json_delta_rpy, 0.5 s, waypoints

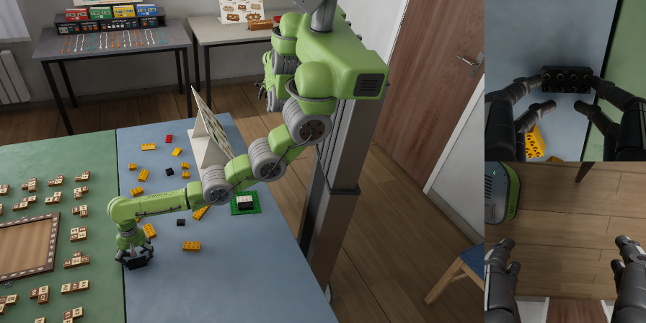R 88 -646 121, 0 0 -100, 38 -93 0, 126, tips 18 -74 147, 18 74 147, -18 74 147, -18 -74 147. L 625 266 21, 0 0 -100, 94 33 0, 58, tips 18 38 146, 18 -36 146, -18 -20 143, -18 20 143. Base. Camera 283 972 1074, -3 -76 -65, -100 2 2

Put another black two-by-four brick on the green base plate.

{"right": {"position": {"x": -0.1, "y": 0.0, "z": 0.0}, "index": {"index_x": 0.0, "index_y": -0.1, "index_z": 0.0}, "middle": {"middle_x": 0.0, "middle_y": -0.1, "middle_z": 0.0}, "ring": {"ring_x": 0.0, "ring_y": 0.1, "ring_z": 0.0}}, "left": {"position": {"x": -48.3, "y": -46.3, "z": 30.3}, "rotation": {"roll": 0.0, "pitch": -0.2, "yaw": -0.2}, "grip": 0.34, "thumb": {"thumb_x": 0.0, "thumb_y": -32.2, "thumb_z": -9.1}, "index": {"index_x": 0.0, "index_y": 42.2, "index_z": -15.0}, "middle": {"middle_x": 0.0, "middle_y": 21.0, "middle_z": -8.2}, "ring": {"ring_x": 0.0, "ring_y": -21.8, "ring_z": -7.3}}, "base": {"forward": 0.0, "left": 0.1, "turn_left": 0.0}}
